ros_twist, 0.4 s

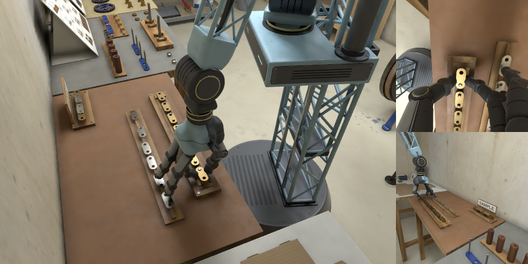R 370 415 47, 0 3 -100, 94 33 1, 17, tips 0 -24 176, 30 95 177, 0 16 178, -30 103 174. Camera 404 949 672, -4 -74 -67, -100 6 -1

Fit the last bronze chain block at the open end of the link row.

twist: {linear: {x: 0.001, y: 0.001, z: -0.008}, angular: {x: 0.00, y: 0.00, z: 0.00}}
gripper: {position: 0.002}
thumb: {thumb_x: 0.000, thumb_y: 0.000, thumb_z: 0.000}
index: {index_x: 0.000, index_y: 0.000, index_z: 0.000}
middle: {middle_x: 0.000, middle_y: 0.000, middle_z: 0.000}
ring: {ring_x: 0.000, ring_y: 0.000, ring_z: 0.000}
